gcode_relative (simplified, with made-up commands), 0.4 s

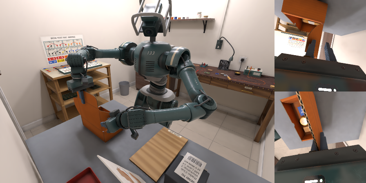R 537 -37 203, 0 1 -100, 100 5 0, 2. L 526 131 152, 7 -86 -51, 100 7 0, 29. Base. Camera 788 576 551, -65 -62 -44, -69 73 0

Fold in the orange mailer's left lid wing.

T1 G91 G1 X0.0 Y0.0 Z0.0 A0.0 B0.0 C0.0 S0.0
T2 G91 G1 X-7.4 Y-45.9 Z0.5 A-0.4 B0.1 C-0.3 S36.2
